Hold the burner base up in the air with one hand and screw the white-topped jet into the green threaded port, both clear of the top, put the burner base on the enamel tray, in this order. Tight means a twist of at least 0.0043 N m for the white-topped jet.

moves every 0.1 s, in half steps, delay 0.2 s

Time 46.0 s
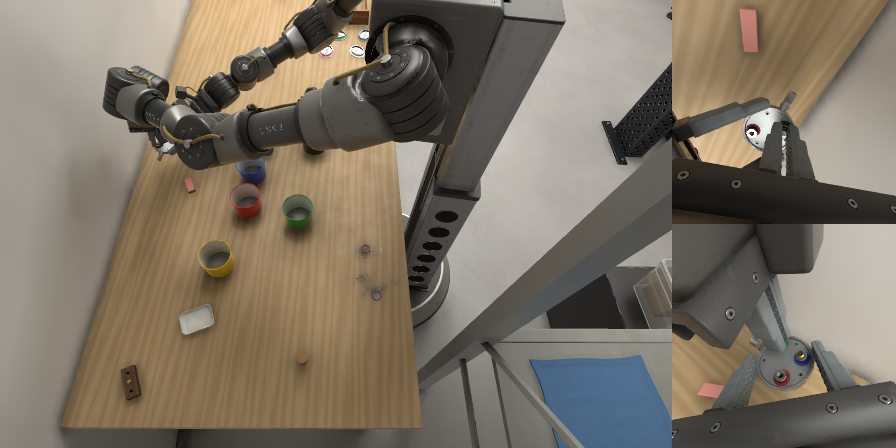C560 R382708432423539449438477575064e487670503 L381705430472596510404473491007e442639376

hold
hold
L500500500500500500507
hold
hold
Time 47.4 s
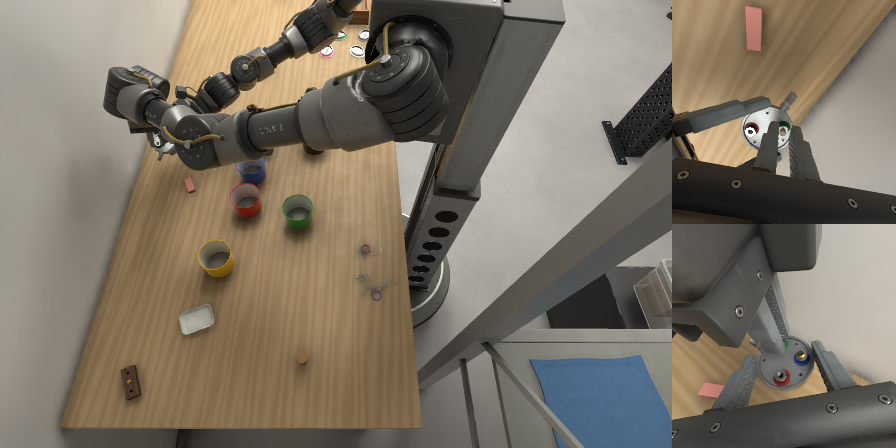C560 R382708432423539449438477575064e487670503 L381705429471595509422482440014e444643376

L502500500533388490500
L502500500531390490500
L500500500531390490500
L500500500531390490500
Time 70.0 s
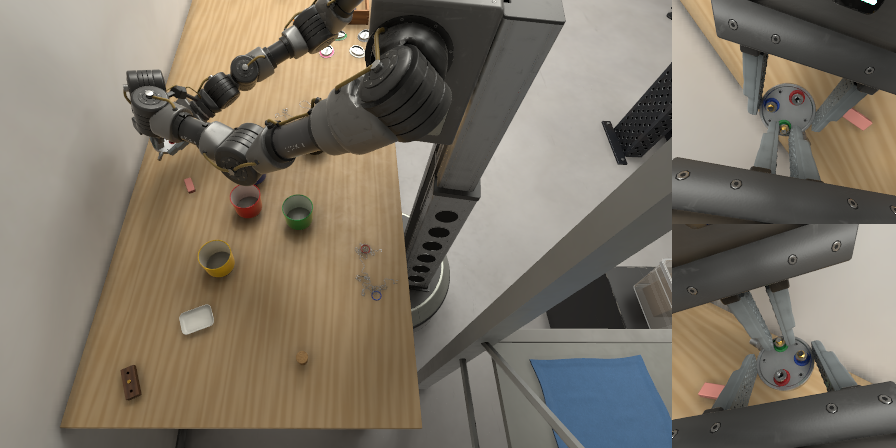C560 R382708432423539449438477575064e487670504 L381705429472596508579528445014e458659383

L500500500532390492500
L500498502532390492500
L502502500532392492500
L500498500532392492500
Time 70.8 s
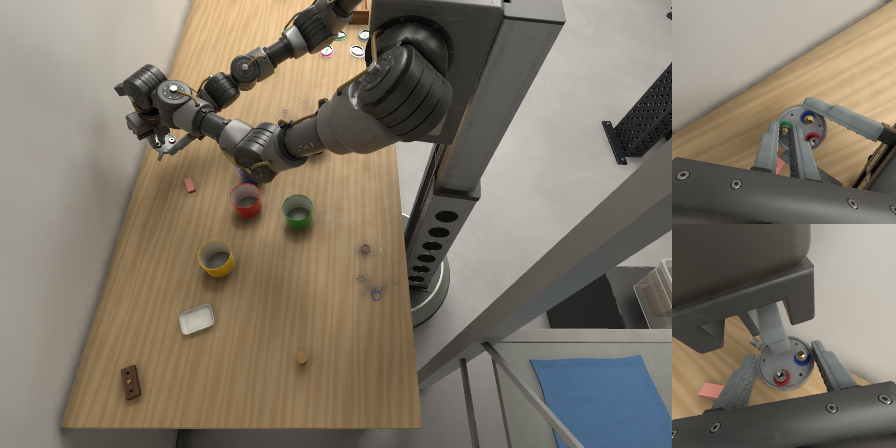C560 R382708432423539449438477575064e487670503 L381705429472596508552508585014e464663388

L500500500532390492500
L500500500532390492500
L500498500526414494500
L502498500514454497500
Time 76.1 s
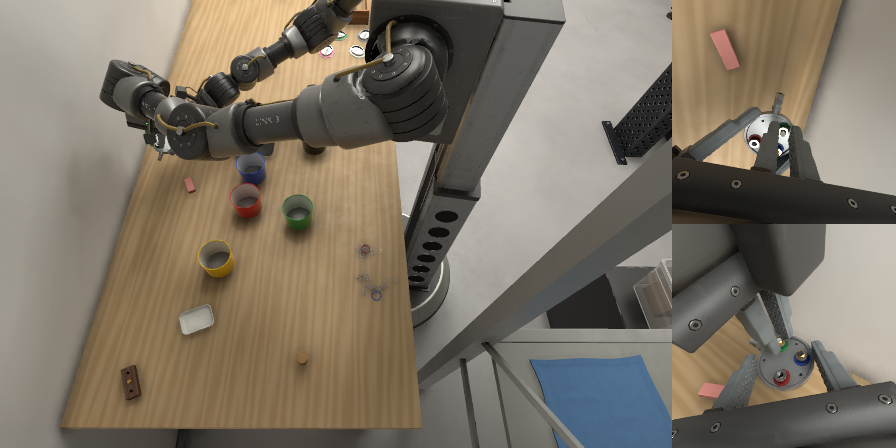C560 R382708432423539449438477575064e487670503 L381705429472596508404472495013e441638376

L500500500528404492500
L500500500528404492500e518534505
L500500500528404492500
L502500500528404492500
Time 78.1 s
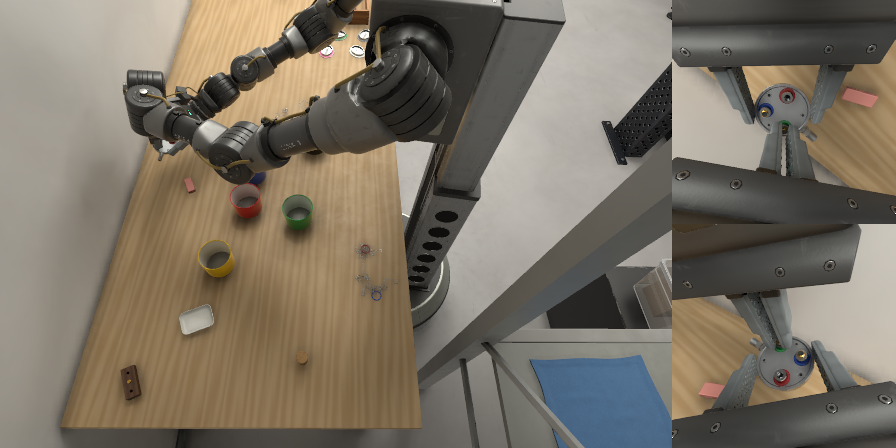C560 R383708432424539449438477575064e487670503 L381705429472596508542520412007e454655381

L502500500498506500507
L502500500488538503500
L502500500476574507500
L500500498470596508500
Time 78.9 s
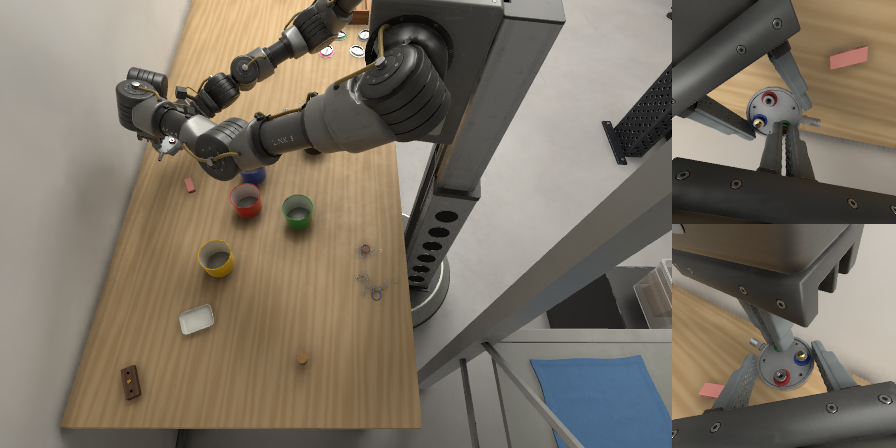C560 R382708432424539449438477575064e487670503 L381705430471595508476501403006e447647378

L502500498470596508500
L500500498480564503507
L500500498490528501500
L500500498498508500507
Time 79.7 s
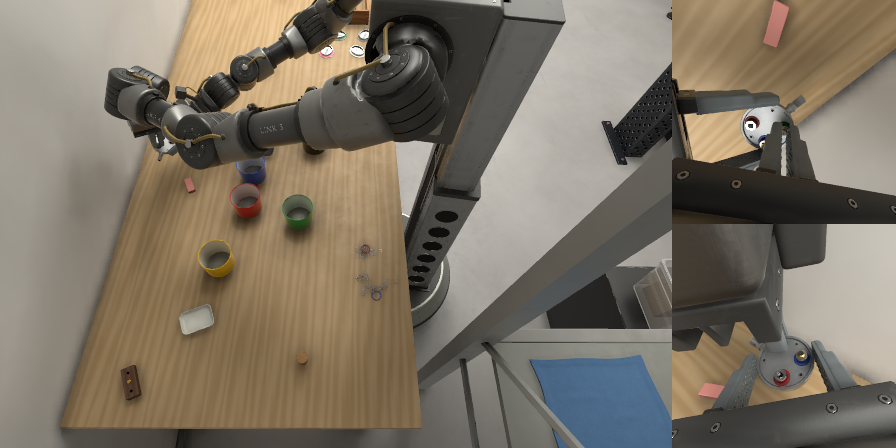C560 R382708432423539449438477575064e487670503 L381706429472596508419481445007e443641377

L500500498498500500510
L500500498498500500509
L500498502
hold
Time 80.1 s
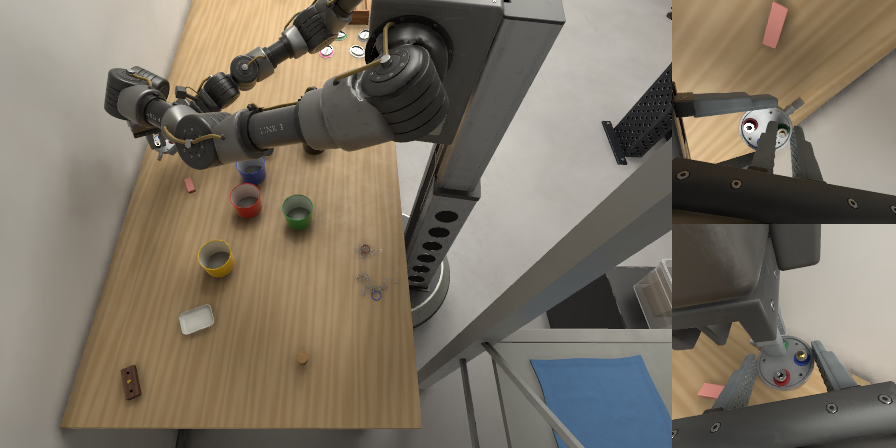C560 R382708432423539449438477575064e487670503 L381706429472596507419480445017e443641377

L504490500
L508474498
L513464491502496500500
L517464483504492500500
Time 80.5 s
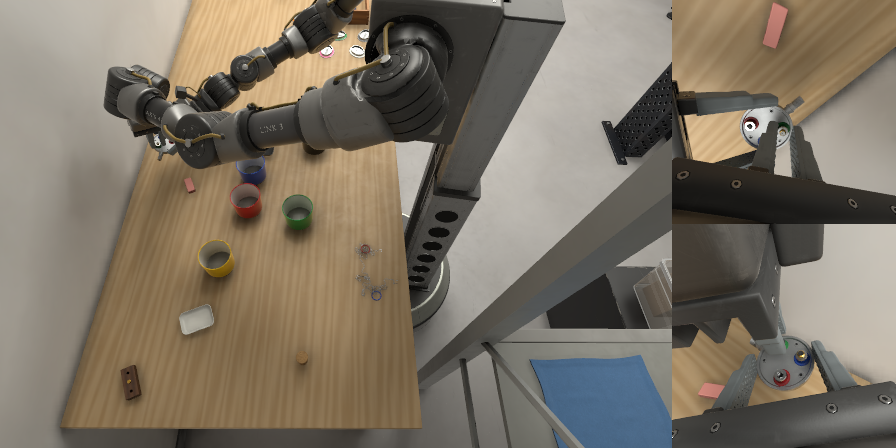C560 R382708432423539449438477575064e487670503 L382702429472596508419480445016e443641377

L516466475504488500500e490492473
L516474465504484500500e471458450
L517486455506480498500e466446432
L523498444506476496500e475456425
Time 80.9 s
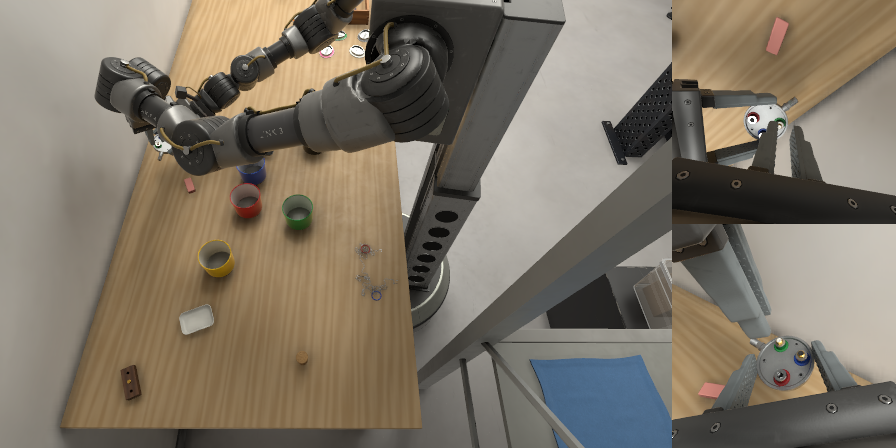C560 R383708432423539449438477575064e487670504 L385697425470595508423481439016e441639371

R510498503500494498500 L524500436508472494500e485470423
R524498506502488496500 L526498432510470495500e491476420
R541500513502478494500 L529498426510466495500e497480414
R555500517501468492500 L530498428510468495500e503482418
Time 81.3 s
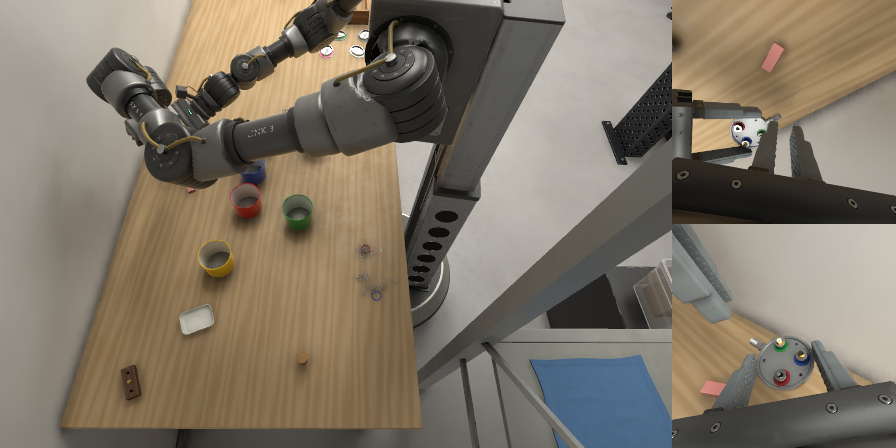C560 R384708433426541447435477573064e488670506 L389696413471595508435486425016e437632355

R565500520503462490500 L521500449506476496500e504488444
R567498520503462490500 L511500477
R568500522503462490500
R568500524501462490500
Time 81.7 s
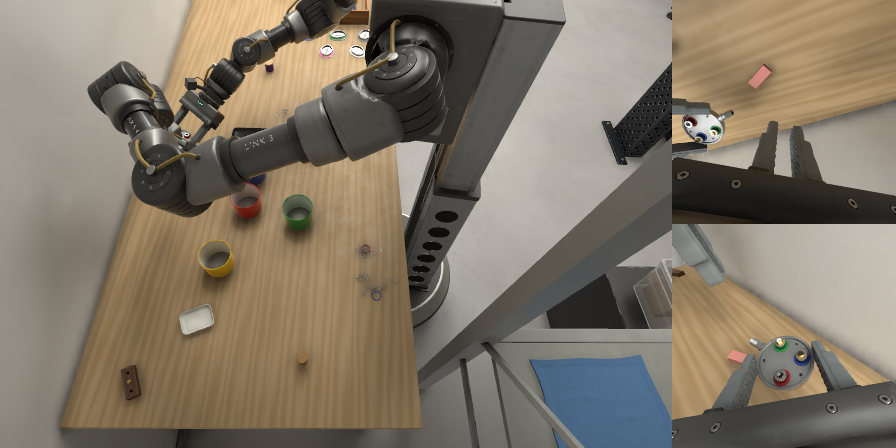C560 R396708436442546433419480556064e488666518 L393696403471596507448491415016e438629344

R569500522501462490500
R569500522503460488500
R569498522503460488500
R568498524503462490500
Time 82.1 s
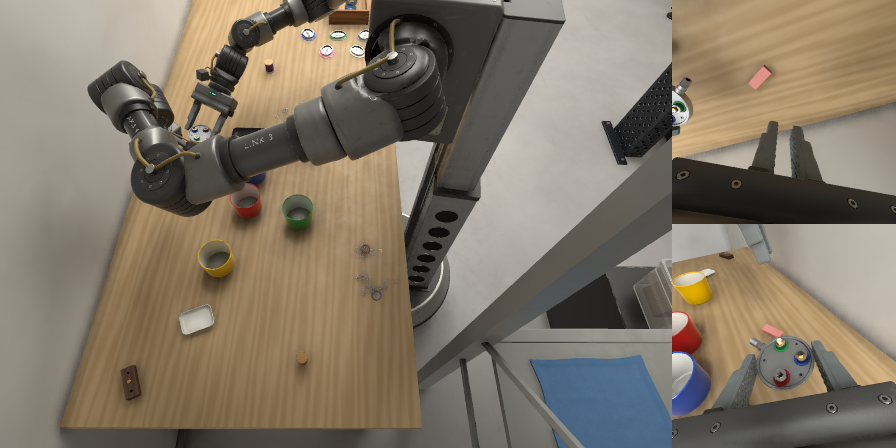C560 R411708441468551420406486530064e487660527 L393696403472596507448491415016e438629344

R570500526503462490500
R570498526503462490500
R568498526503462488500
R570498526503462488500
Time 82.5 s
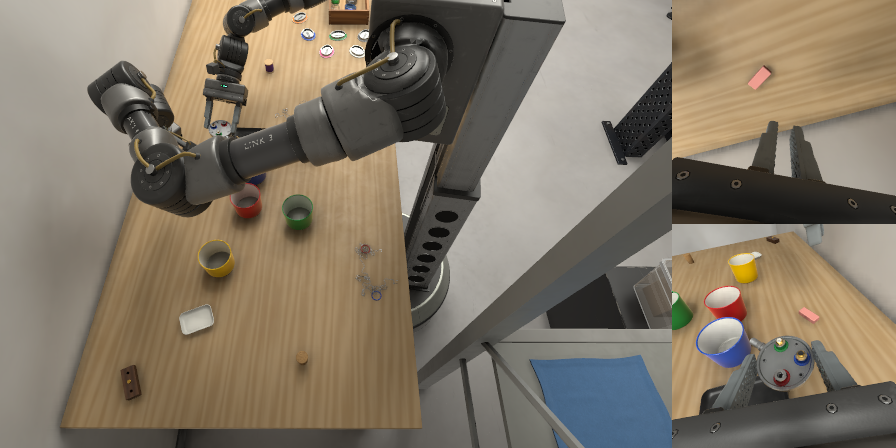C560 R425708447492554416400492505064e484654532 L393696403472596507448491415016e438629344

R566502524503462490500
R562510524503464492500
R541526517502476494500
R521544509
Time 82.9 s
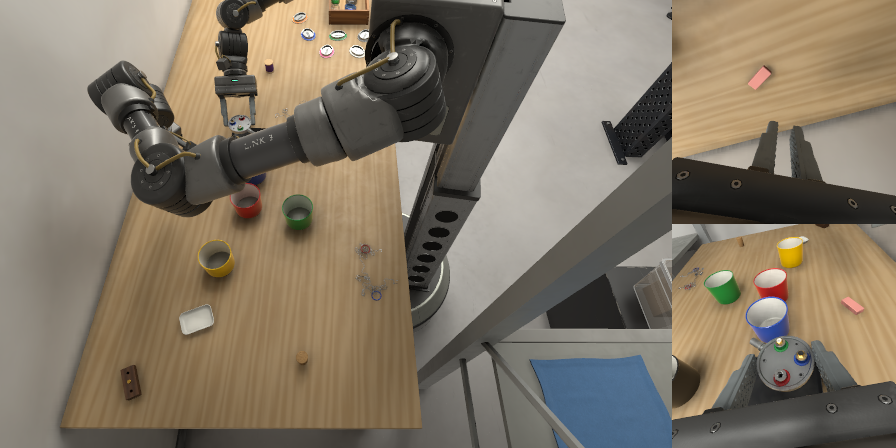C560 R437709451516556419402499480064e480648533 L393696403472596507448491415016e438629344

R506538502
hold
hold
hold
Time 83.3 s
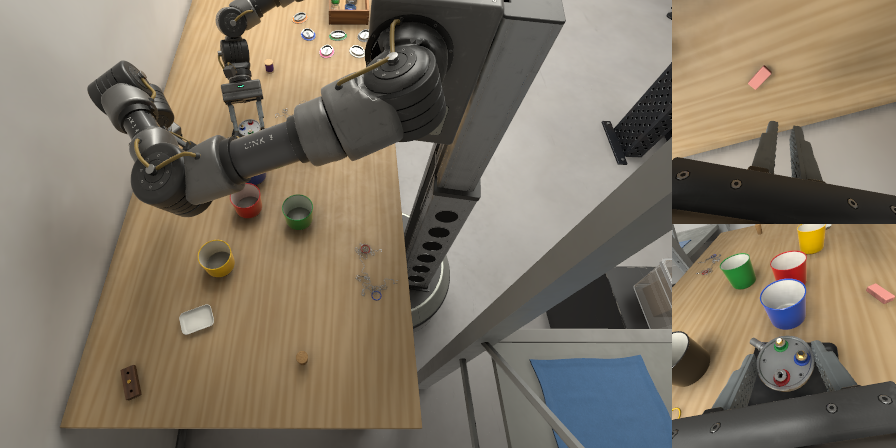C560 R439715452518556419402500478064e479649530 L393696403472596507448491415016e438629344

R500522498
R500542498502498498500
R500548496
R498538498
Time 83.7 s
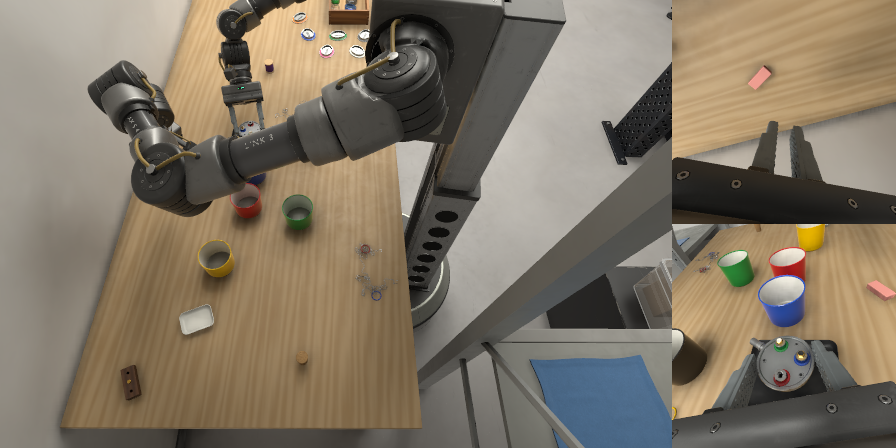C560 R439719452519556419403500478064e478650527 L393696403472596507448491415016e438629344

R500528500
R502520500
R502516500
R500514500500500500514
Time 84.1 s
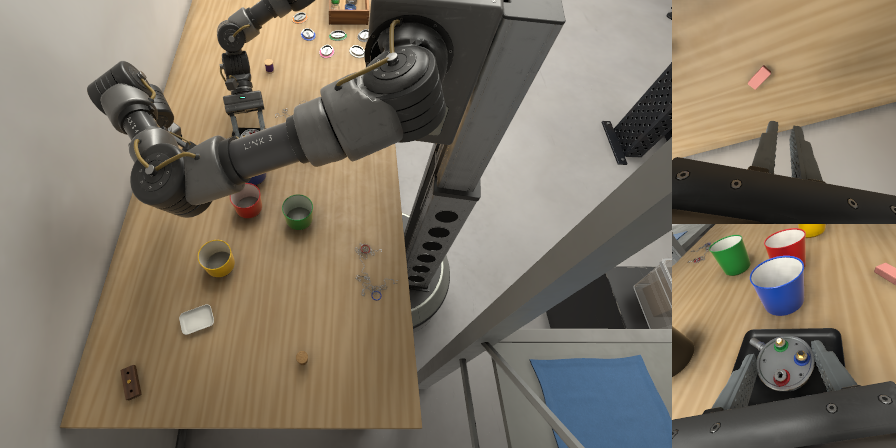C560 R439726451519556420403501477064e476651522 L393696403472596507448491415016e438629344

hold
hold
R500500500
hold
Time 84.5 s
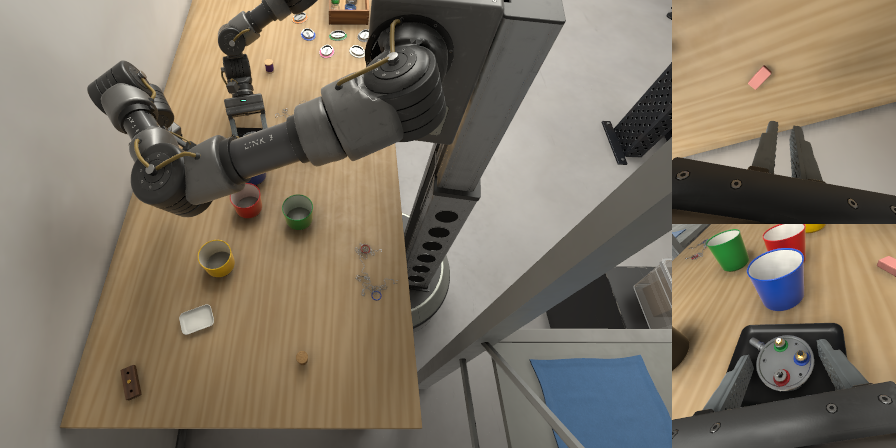C560 R439727451519556420403501477078e476652521 L393696403472596507448491415016e438629344

hold
R498480506
R497456514
R494426526
R492408537
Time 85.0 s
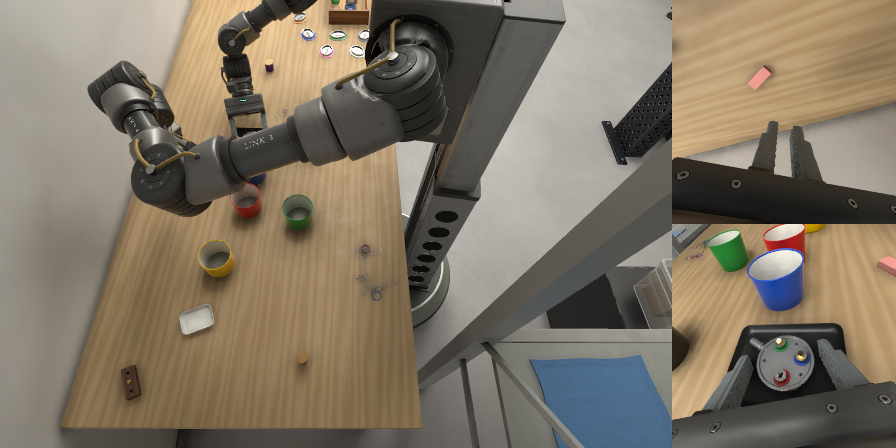C560 R438725452519556420403501477078e476650524 L393696403472596507448491415016e438629344

R491398545
R491402543e506452558
R494436526e502466536
R499474510e501484514
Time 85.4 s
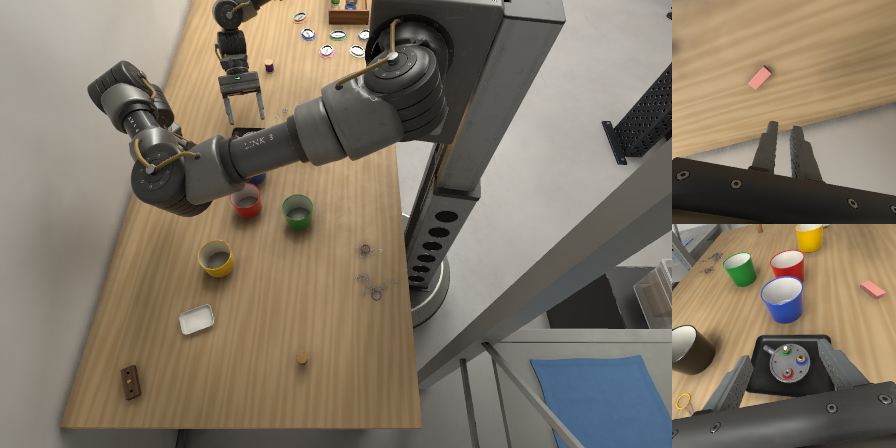C560 R437707460519557420403501478078e478642536 L393696403472596507448491415016e438629344

hold
hold
hold
hold
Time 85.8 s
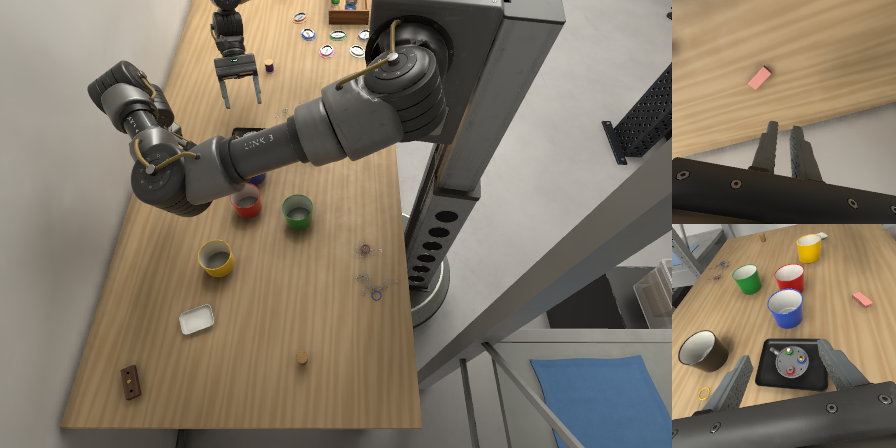C560 R436701462519556420403501477078e478640538 L393696403472596507448491415016e438629344

hold
hold
hold
hold
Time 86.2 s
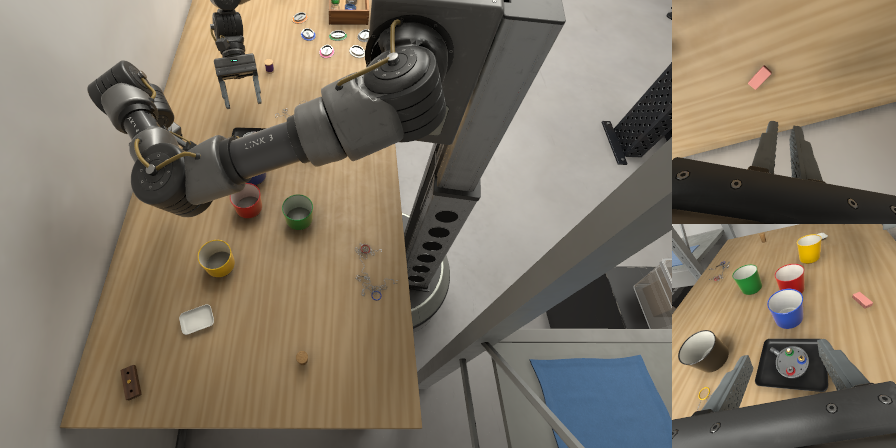C560 R436701462519556420403501477078e478640538 L393696403472596507448491415016e438629344

hold
hold
hold
hold
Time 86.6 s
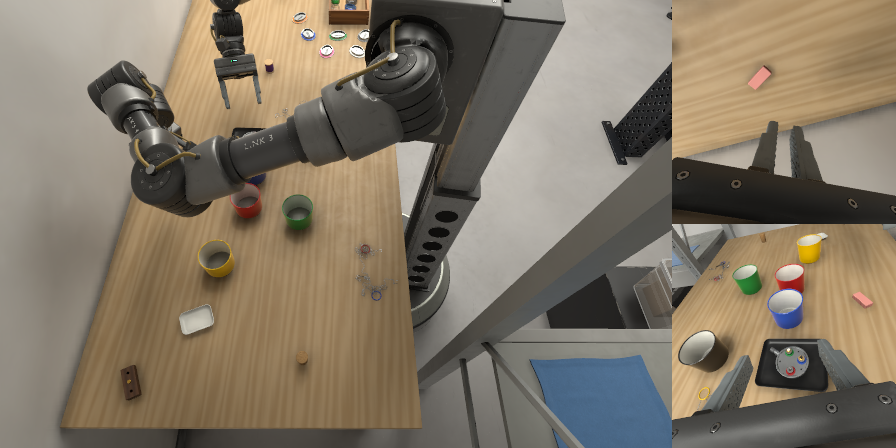C560 R436701462519556420403501477078e478640538 L393696403472596507448491415016e438629344

done
